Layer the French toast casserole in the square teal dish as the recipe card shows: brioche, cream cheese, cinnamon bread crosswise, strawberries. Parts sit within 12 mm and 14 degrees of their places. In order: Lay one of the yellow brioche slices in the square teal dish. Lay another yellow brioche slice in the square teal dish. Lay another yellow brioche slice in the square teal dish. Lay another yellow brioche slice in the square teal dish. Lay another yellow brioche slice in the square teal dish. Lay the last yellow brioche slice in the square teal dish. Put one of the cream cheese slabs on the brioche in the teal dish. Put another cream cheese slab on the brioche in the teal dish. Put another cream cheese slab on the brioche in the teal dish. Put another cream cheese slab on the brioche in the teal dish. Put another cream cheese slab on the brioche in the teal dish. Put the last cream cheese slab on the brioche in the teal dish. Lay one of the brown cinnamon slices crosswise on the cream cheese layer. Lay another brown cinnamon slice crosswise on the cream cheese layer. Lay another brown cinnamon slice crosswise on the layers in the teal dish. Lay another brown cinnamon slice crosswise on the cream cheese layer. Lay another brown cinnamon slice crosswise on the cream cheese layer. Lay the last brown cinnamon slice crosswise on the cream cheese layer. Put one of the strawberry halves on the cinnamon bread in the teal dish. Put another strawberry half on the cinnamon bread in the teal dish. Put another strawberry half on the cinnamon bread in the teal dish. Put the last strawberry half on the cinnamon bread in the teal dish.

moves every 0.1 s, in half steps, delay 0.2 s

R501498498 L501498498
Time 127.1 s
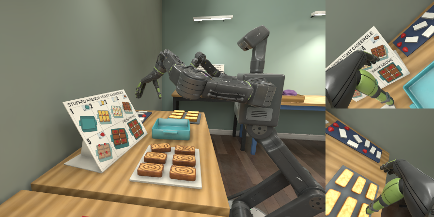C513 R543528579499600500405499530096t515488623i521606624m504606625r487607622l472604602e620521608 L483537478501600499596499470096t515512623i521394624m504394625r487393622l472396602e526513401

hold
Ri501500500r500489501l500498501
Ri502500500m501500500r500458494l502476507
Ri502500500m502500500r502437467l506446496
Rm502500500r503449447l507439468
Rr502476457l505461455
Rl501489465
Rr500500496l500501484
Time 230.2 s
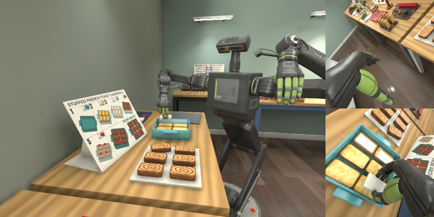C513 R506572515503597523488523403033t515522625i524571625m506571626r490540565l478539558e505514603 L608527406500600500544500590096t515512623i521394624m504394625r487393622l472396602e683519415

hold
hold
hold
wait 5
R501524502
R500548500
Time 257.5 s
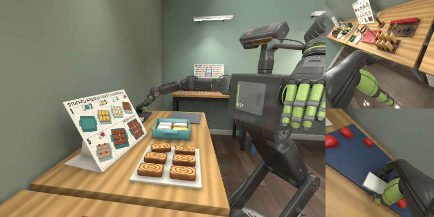C513 R460590557499600500400499507041t515519624i524576625m506575625r491541566l478539560e557526576 L577527344500600500571500571096t515512623i521394624m504394625r487393622l472396602e650519328

Rt500502500i500498500m500499500
Rr499500499
hold
Ri500498500m500499500
hold
Ri500498500
Rt500502500m500499500
R502498499
R502496499499500498500i500498500
R504488499i500498500m500498500
R507464494500496500500t500502500
R515442486500490500500
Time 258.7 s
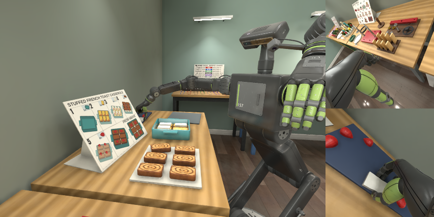C513 R460589557500600500400500507036t515522624i524574625m506573625r490541563l479539557e557526576 L577527344500600500571500571096t515512623i521394624m504394625r487393622l472396602e650519328

R540432464500474500500i500499500
R567432441500458500500
R586446425498446499500l500500501
R596464417498436499500i500499500m500498500r500500501
R597478414499432498500
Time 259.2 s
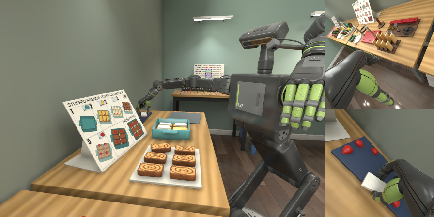C513 R468576550499600500401499489034t515523625i524573625m506572625r490541563l479539557e564525580 L576527344500600500571500571096t515512623i521394624m504394625r487393622l472396602e650519328

R599484412499430498500
R599488412499430498500i500499500e522508506
R599492412499432498500e513508503
R601494411499432496500r500500501e502502499
R599496412499432496500i500499500e491496496
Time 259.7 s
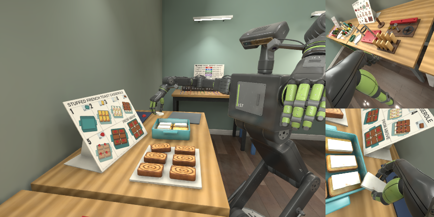C513 R495569526499600501427500432034t515523625i524572625m506571626r490540564l479539558e574526585 L577527344500600500571500571096t515512623i521394624m504394625r487393622l472396602e650519328

R597502412498436499500e481496493
R590508418498446499500l500500501
R570520438499462496500
R547528459499478496500
R525520479499490498500
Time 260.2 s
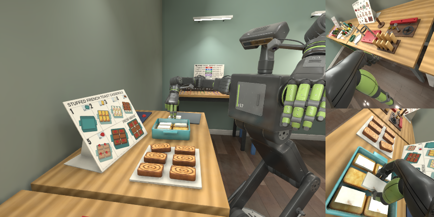C513 R521570503499600501478501403034t515523625i524572626m506571626r490540565l478539558e572526584 L577527344500600500571500571096t515512623i521394624m504394625r487393622l472396602e650519328

hold
hold
hold
hold
hold
hold
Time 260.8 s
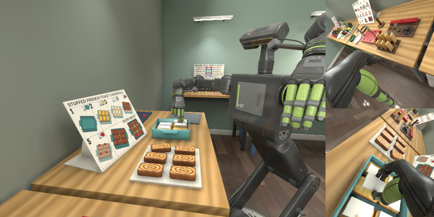C513 R527574497500600501488501401034t515523625i524572626m506571626r490540565l478539559e569526583 L577527344500600500571500571096t515512623i521394624m504394625r487393622l472396602e650519328

hold
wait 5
R498524501498500501500
R498548501
R498550501498500501500
R500540500l501500500
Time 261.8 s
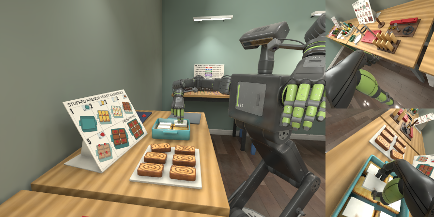C513 R527576497500600500488500401034t515523625i524572626m506571626r490540565l478539559e569526583 L577527344500600500571500571096t515512623i521394624m504394625r487393622l472396602e650519328

R500524500t500500499i500501500m500500499
Rt500497500i500503500m500503500r500500501l501500501
Rt500495500i500504500m500505500l500500501
hold
Rt500497500
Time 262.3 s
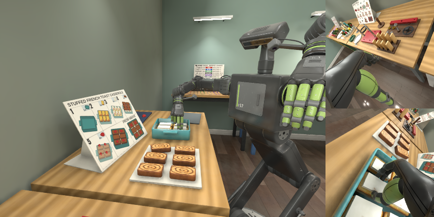C513 R527585497500600499488500401036t515521624i524573626m506572625r490540565l479539559e568527582 L577527344500600500571500571096t515512623i521394624m504394625r487393622l472396602e650519328

hold
hold
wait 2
R500474500
R499446496t500495500i500506500m500505500
R491432475t500489500i500511500m500511500
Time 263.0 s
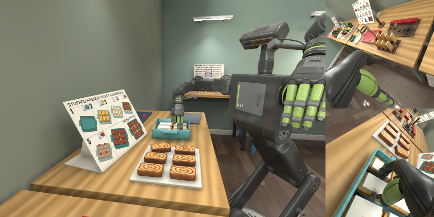C513 R527585497500600500488500401044t515517624i524576626m506576626r490541566l478539560e569527583 L577527344500600500571500571096t515512623i521394624m504394625r487393622l472396602e650519328

R480434447500502500500i500510500e445482471
R466456418e412468451 Le505496503
R456480396500502500500
R454494388500504500500
R458498387500504500500
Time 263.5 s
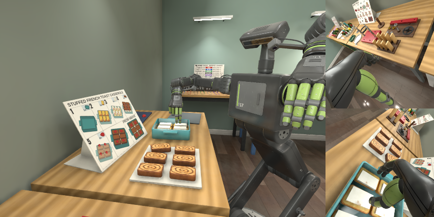C513 R524571489500600499487499401063t515508625i524586626m506586626r490541566l478539560e557522577 L577527344500600500571500571096t515512623i521394624m504394625r487393622l472396602e650518328

R458498387e419474404
R456500390499504502500
R456500390
R456502388499504502500
R456506390
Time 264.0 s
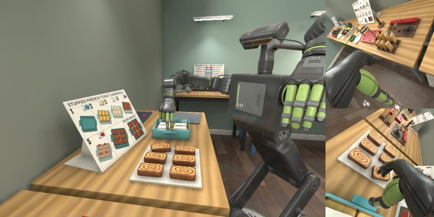C513 R509569455501600500484500401065t515506624i524587626m506587625r490541566l478539560e532515551 L576527344500600500571500571096t515512623i521394624m504394625r487393622l472396602e650519328

R457506391498504501500e468498386
R458512395
R462520403499502502500
R473532431
R484538463
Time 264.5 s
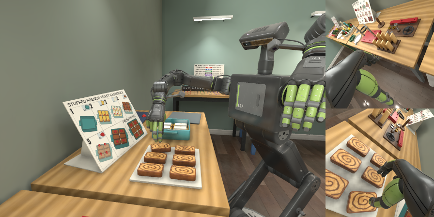C513 R497571424501600500481500402065t515506624i524587626m506587625r490541566l478539560e521515520 L576528344500600500571500571096t515512623i521394624m504394625r487393622l472396602e650519328

R493526487
R498508501
hold
R501500504500502500500
hold
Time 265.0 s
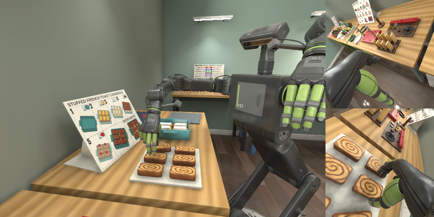C513 R493578413500600500481500402065t515506624i524587626m506587625r490541566l478539560e520520508 L576527344500600500571500571096t515512623i521394624m504394625r487393622l472396602e650519328

hold
hold
hold
R501496504
R502496506
hold
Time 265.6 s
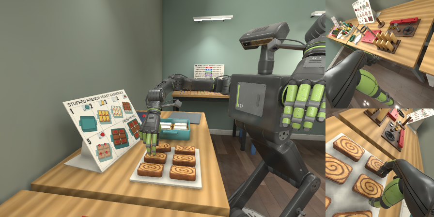C513 R493578413500600500480500402065t515506624i524587626m506587625r490541566l478539560e520520508 L577527344500600500571500571096t515512623i521394624m504394625r487393622l472396602e650519328

hold
hold
R507520502
R511542503
R509548504500498500500
R503540503e499518496
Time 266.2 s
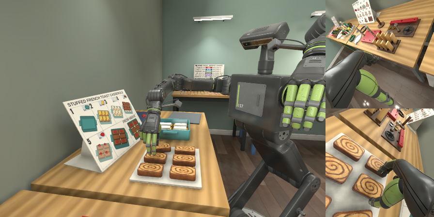C513 R493580414500600500480500402065t515506624i524587626m506587625r490541566l478539560e520521509 L577527344500600500571500571096t515512623i521394624m504394625r487393622l472396602e650519328

R503524503e499508496
Re501498498
hold
Rt500507500i500495500m500494500
Rt500512500i500489500m500488500
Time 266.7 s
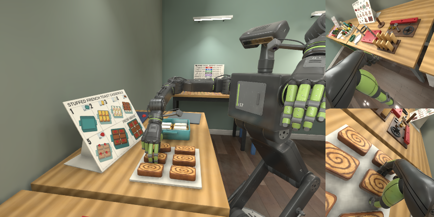C513 R494589414500600500481500402065t515506624i524587626m506587625r490541566l478539560e520524508 L577528344500600500571500571096t515512623i521394624m504394625r487393622l472396602e651518328

Rt500506500i500493500m500493500
Rt500502500i500500499m500499500r500500499l501500499
R501498502t500502500i500500499m500500499
Rr500500498l500500498
hold
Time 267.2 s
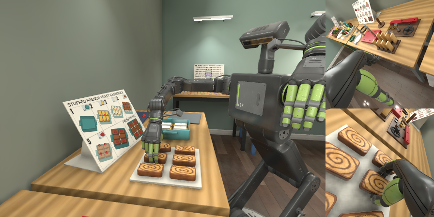C513 R494589414500600500481500402051t515514625i524580626m506579626r490541566l479539559e520524508 L577527344500600500571500571096t515512623i521394624m504394625r487393622l472396602e651518328

Rm500499500
hold
Rt500503499r500500499
R501496504498500501500m500499500
R501496504499502502500m500498500l501501499
Rt500502500r500500499
Ri500499500
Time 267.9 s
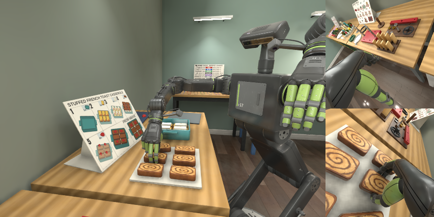C513 R494589414500600500481500402048t515516624i524579625m506579625r490540563l478539557e520524508 L577527344500600500571500571096t515512623i521394624m504394625r487393622l472396602e651518328

R501498502
Rt500502500i500498501
hold
Rt500503500
Rm500498500
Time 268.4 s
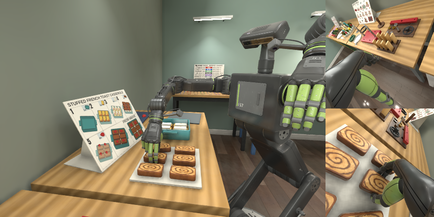C513 R494588414499600500480500402047t515517624i524579625m506578625r490540563l479540557e520524509 L577527344500600500571500571096t515512623i521394624m504394625r487393622l472396602e651518328

Ri500498500
R501494502499500498500t500503500
R501486504499498498500m500498500
R504464507498494501500
R508442516496488501500t500503500i500498500m500497500
R520430544494472500500
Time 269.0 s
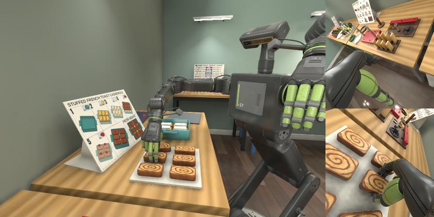C513 R494587414500600500481500402044t515518624i524578626m506577625r490540563l479540557e520524509 L577527344500600500571500571096t515512623i521394624m504394625r487393622l472396602e651518328

R534428574491454498500
R541444593489440497500t500504499i500498499
R545462600487430497500t500503499
R546474604486426495500e515526562
R549480605487428491500t500502500r500500501e516522552
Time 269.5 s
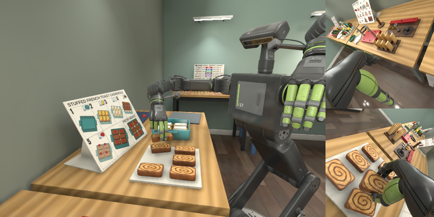C513 R501571428501600493513493401043t515518625i524576626m506576626r490540563l479540557e521524525 L577527344500600500571500571096t515512623i521394624m504394625r487393622l472396602e651518328

R548484603489428489500t500503500m500498499e512520538 Le498502499
R546488604491426488500r500501500e512516528
R547494606493426487500t500504500e510514522
R548494603494428487500r500500499e506506515
R548502603496432486500m500498500
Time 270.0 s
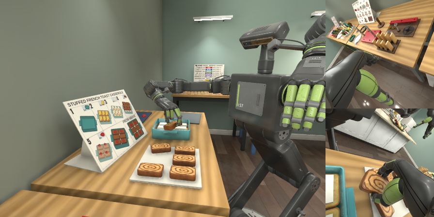C513 R514566456514598486572480434042t515519624i524576625m506575625r490541563l479540557e526530539 L577528344500600500571500571096t515512623i521394624m504394625r487393622l472396602e650519328

R547506599498440486500
R538518579499456490500t500502500
R527530555500474494500m500499500
R514522529501488496500r500500501
Rl500499501
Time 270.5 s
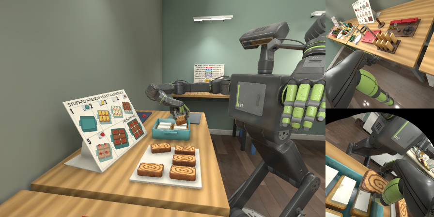C513 R527568483530595494594469486042t515519625i524576625m506575625r490541562l479540557e529532546 L577527344500600500571500571096t515512623i521394624m504394625r487393622l472396602e650519328

R502498501502498499500
R502498499r500500501
Rt500502499l500500501
hold
hold
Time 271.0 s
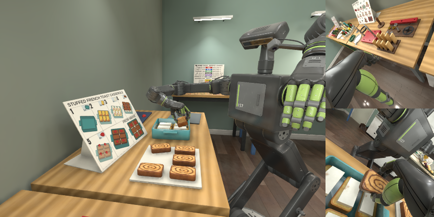C513 R528570485532595496594468489042t515518625i524576625m507575626r490540564l479539557e530534547 L576527344500600500571500571096t515512623i521394624m504394625r487393622l472396602e650519328

Rt500503500
Rt500504500i499498500m500498499
R502506501t500505500r500500499l501500499
R502524501
R504536499501500502500t500503500i500499500
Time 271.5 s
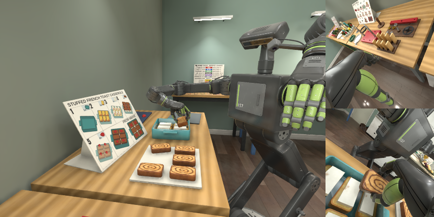C513 R528570485532595496594468489042t515518624i524576625m507575626r490541564l478539558e530534547 L576527344500600500571500571096t515512623i521394624m504394625r487393622l472396602e650519328

R504536499
R502526501t500502500m500499500e499504498
R501512502t500498500i500503500m500503500r500500501l500500501
R501502502t500493500i500507500m500507500r500500502l500500502
Rt500492500i500508500m500508500
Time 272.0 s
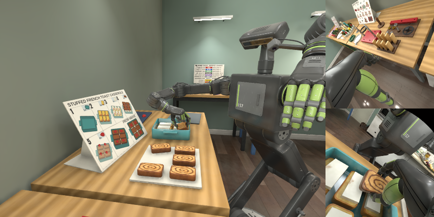C513 R529579485531595497594469489042t515518625i523576625m507575625r490540563l479539557e530537546 L576527344500600500571500571096t515512623i521394624m504394625r487393622l472396602e650519328

Rt500493500i500506500m500507500r500500502
Ri500503500m500503500l500500501
Rt500498500i500501500
hold
Rt500501500
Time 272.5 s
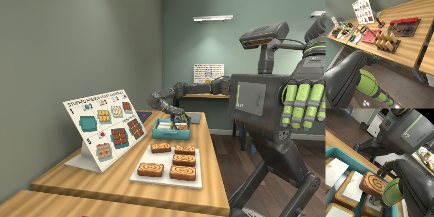C513 R528579485531595497594469489061t515509625i524584625m507585625r490540566l479539559e530537546 L577527344500600500571500571096t515512623i521394624m504394625r487393622l472396602e650519328

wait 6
R502470501t500497500i500503500m500503500
R502444493500502500500
R499444457501514502500
R496456414502528506500e479484460
R493472388503544510500e481484461
R493488380503560512500e485486469
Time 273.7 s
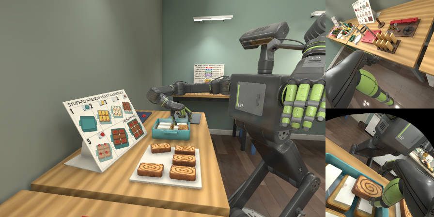C513 R528571481530595495594469484065t515507625i524587625m507587625r490540566l479539560e529534545 L577527344500600500571500571096t515512623i521394624m504394625r487393622l472396602e650519328

R494496377505566511500e488488472
R494498377505568511500e486488464
R492498376506568513500e484478457
R492500376507568511500 Le498500501
R493500373509568510500
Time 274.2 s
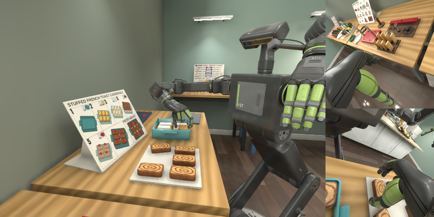C513 R525567451518598489578479442065t515507625i524587625m507587625r490540566l479539560e524530534 L576527344500600500571500571096t515512623i521394624m504394625r487393622l472396602e650519328

R493500372508568508500
R493506373510568506500
R491508374510566506500
R490516378510560506500
R492526390507550504500e524464374
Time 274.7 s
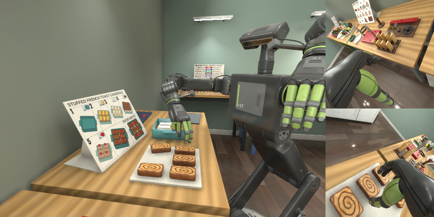C513 R522568412504600493522493403065t515507625i524587625m507587625r490540566l479539560e520518513 L576528344500600500571500571096t515512623i521394624m504394625r487393622l472396602e650519328

R494538423505536503500
R496544460502522501500
R496530486
R498510501
hold
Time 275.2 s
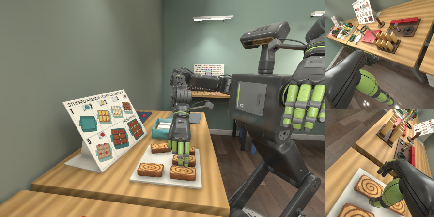C513 R520576387501600500483500402066t515507625i524587625m507587625r490540566l479539560e524512486 L577528343500600500571500571096t515512623i521394624m504394625r487393622l472396602e650519328

hold
R503520503501500502500
R503542505
R502548506
R501540504
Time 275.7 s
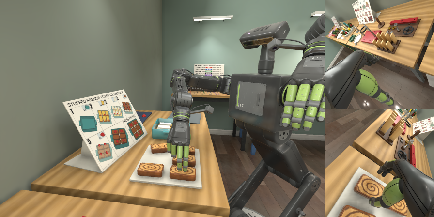C513 R519580387500600500482500402066t515507625i524587625m507587625r490540566l479539560e524513485 L577527344500600500571500571096t515512623i521394624m504394625r487393622l472396602e650519328

R501524504
hold
hold
Rt500504500i500494500m500494500
Rt500510500i500488500m500488500
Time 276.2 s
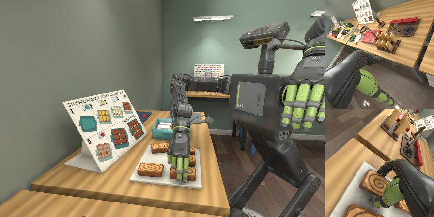C513 R520589387500600500482500402066t515507625i524587625m507587625r490540566l479539560e524518484 L577527344500600500571500571096t515512623i521394624m504394625r487393622l472396602e650519328

Rt500510500
Rt500503500i500495500m500495500
Rt500503500i500498500m500498500
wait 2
Rm500498500
Ri500498500r500500499l500500499
Rr500500498l500500498
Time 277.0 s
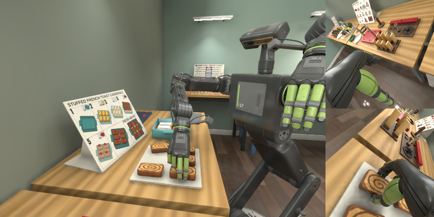C513 R520589387500600500482500402047t515515625i524577625m507577625r490540566l479539560e524518484 L577527344500600500571500571096t515512623i521394624m504394625r487393622l472396602e650519328

Rt501503499i500498500m500498499
Rr500500498
Ri500498500
hold
R502494501t500502500
R501486504e502488499
R501464510500496500500e500478508
